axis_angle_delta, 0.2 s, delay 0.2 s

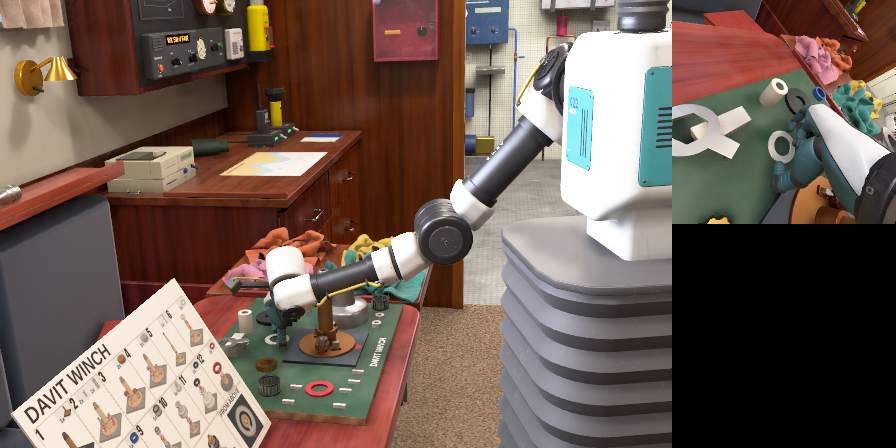R 528 -420 16, 0 0 -100, 14 -99 0, 33, tips 14 14 109, 15 80 110, 6 44 74, -10 40 66, -21 39 60. Base. Camera 478 971 677, -6 -96 -28, -100 7 -4

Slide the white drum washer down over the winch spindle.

position: -0.1 0.0 -0.6; rotation: 0.66 0.75 0.02 0.3; gripper: 2.2; thumb: 0.2 0.7 -0.3; index: 0.1 -0.5 -0.2; middle: 0.0 0.0 -0.1; ring: 0.0 0.0 0.0; little: 0.0 0.0 0.0
base: 0.0 0.0 0.0
